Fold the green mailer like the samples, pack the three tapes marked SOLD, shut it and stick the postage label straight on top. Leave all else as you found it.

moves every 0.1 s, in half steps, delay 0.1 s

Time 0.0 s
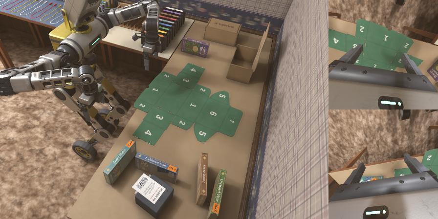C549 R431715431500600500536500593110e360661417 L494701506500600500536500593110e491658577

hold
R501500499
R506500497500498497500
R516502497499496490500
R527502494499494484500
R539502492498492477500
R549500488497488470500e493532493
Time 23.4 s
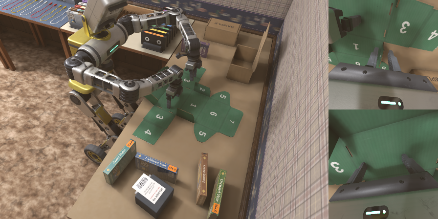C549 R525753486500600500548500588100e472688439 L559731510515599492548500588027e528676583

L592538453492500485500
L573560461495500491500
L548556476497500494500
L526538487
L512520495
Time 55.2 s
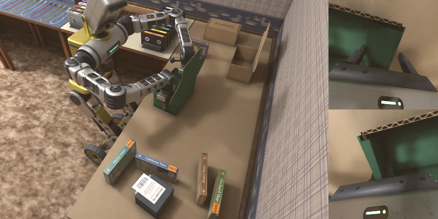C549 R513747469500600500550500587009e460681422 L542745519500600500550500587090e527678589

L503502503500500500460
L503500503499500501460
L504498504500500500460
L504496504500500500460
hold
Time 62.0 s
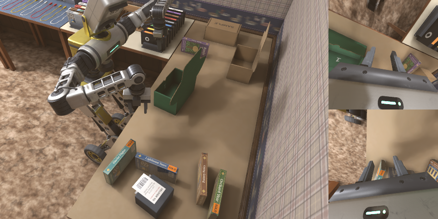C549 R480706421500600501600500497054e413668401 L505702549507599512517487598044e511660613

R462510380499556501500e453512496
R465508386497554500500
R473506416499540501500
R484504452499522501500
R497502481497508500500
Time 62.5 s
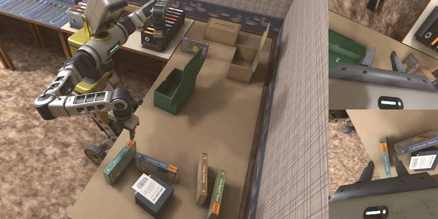C549 R470708392500600501587501451054e401672400 L505702549507599512517487598044e511660613

R500500494499502499500
hold
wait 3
R500500500
R499500501 L497500500
hold
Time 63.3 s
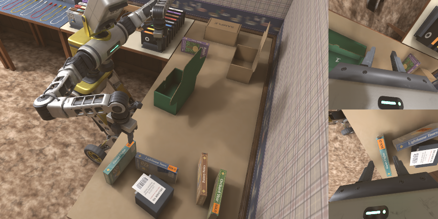C549 R469708390500600500585500447054e401673400 L505702549507599512517487598044e511660613

hold
hold
R491526481500500500510
R481552464
R478566458
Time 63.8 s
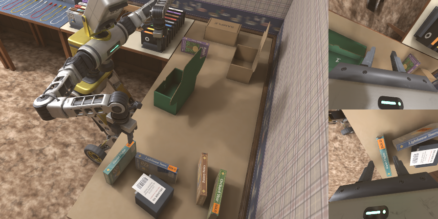C549 R468711388500600500585500447065e398675400 L504702549507599512517487598044e511660613

R481566464
R487570477
R492572488499500501500
R499556496
R499536499
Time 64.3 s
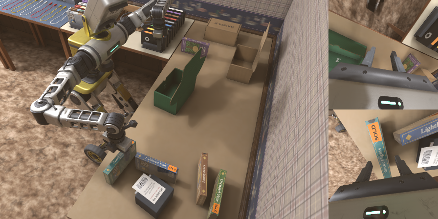C549 R464728381500600500585500447064e395680399 L504702549507599512517487598044e511660613

R500516500
R500506500
hold
hold
R500500500500500500460
R500500500500500500460
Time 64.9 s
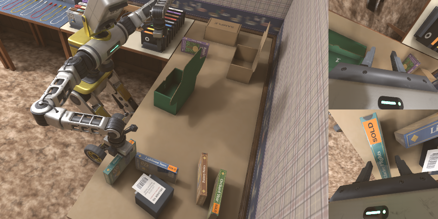C549 R464733381500600500585500447064e395681399 L504702549507599512517487598044e511660613

R500500500500500500460
R500500500500500500484
hold
hold
R500496500500500500492
R500484500
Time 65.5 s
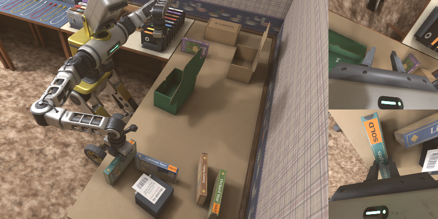C549 R464733381500600500585500448027e395681399 L504702549507599512517487598044e511660613

R501462501
R504426504e507476502
R505394509
R508380517
R513386529
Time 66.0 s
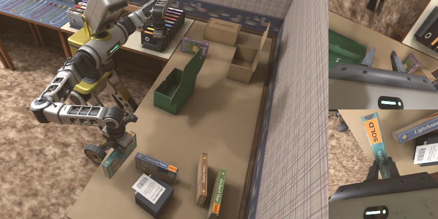C549 R465715382500600500585500448027e396677400 L504702549507599512517487598044e511660613

R523410555499498496500
R532436584497498494500
R537466604496500493500
R539488613496500493500e522478504
R541500614496498493500e529476506
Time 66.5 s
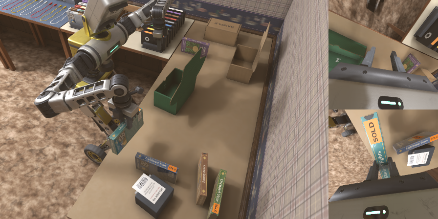C549 R472698402504600497585495448027e403670400 L504702549507599512517487598044e511660613

R541502614496498493500e539474508
R545500613496498493500
R548500613499498493500
R555502609497500494500
R561502604499500496500e583464533
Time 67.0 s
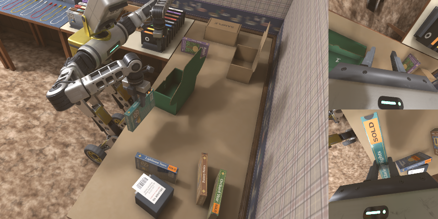C549 R486698434510599493585487449027e419661404 L504702549507599512517487598044e511659613

R568502600e591466542
R576502596500500497500e594470550
R579502593
R580502592
R580500592
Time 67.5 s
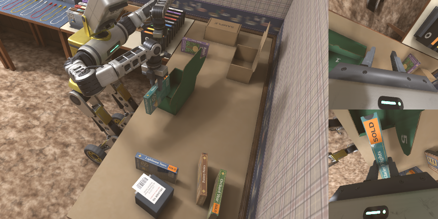C549 R504699457511599493585486449027e439655415 L504702549507599512517487598044e511660613

R580502592500498497500
R579502591
R579500591
R579500591
R573502585499500499500
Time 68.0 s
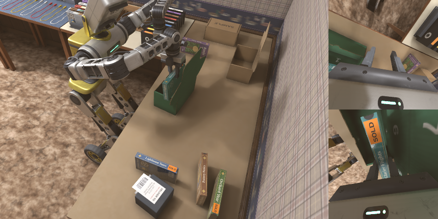C549 R525699482512599493586486450027e462654437 L504702549507599512517487598044e511659613

R547502552
R518500517
hold
hold
R501498499
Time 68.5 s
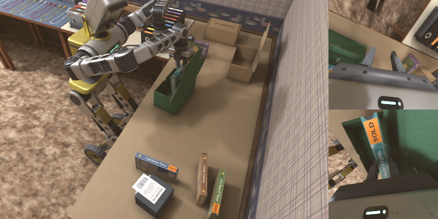C549 R533700491513599492585485450027e469655451 L504702549507599512517487598044e511660613

hold
R500520500
R500560500e504518486
R500592497
R502600496
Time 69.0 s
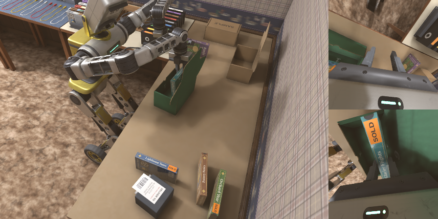C549 R533708491513599492585485450027e470657450 L504702549507599512517487598044e511659613

R503592497
R504578499
R506558497
R504538499
R501522499
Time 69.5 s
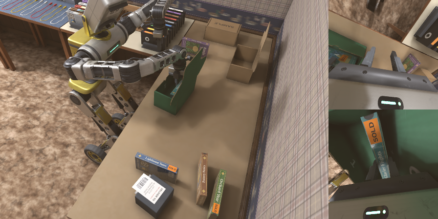C549 R534729490513599492585485450027e473667447 L504702549507599512517487598044e511659613

R500512500
R500506500
hold
hold
R500502500500500500510
hold
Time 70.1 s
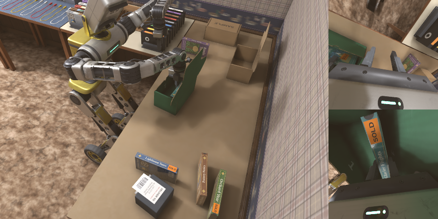C549 R534732490513599492585485450027e473669447 L504702549507599512517487598044e511659613

hold
hold
R500488500
R499468501
R482438498504500504500
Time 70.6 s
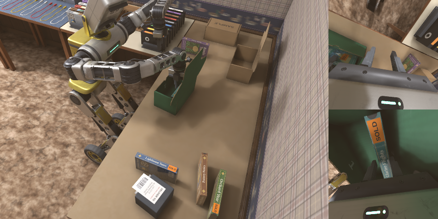C549 R534730490513599492585485450037e473669447 L504702549507599512517487598044e511659613

R454412493509500513500
R430406479510500518500
R419418457509500519500
R417442432506500513500
R421468409504500507500e428482411
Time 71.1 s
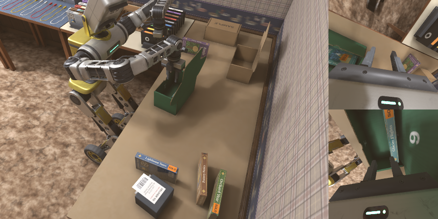C549 R517708482501600500586499450037e463659434 L504702549507599512517487598044e511659613

R426486397
R428494393
R427496391
R427496391
R431496390
